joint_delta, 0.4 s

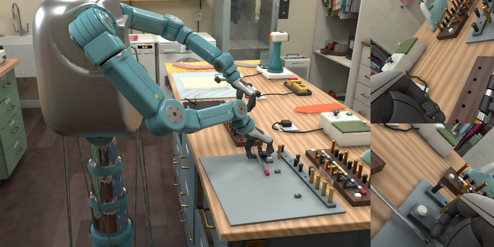R joints 36 10 -47 67 6 -58 44, 551 -103 12, 0 0 -100, 100 1 0, 5, tips 18 32 106, 18 59 107, 7 44 67. L joints 75 37 -104 74 -116 29 -151, 572 200 86, 0 0 -100, -90 43 0, 0, tips 15 -41 124, 21 -51 126, 4 -50 125. Torso joints 468. Base. Camera 172 -1263 632, 9 92 -37, 99 -10 0

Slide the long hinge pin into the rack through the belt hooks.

R502505503521506480496504t500501500i499509502m500501507 L500499500499501500499500t500496499i500502499m500500500 B500500500
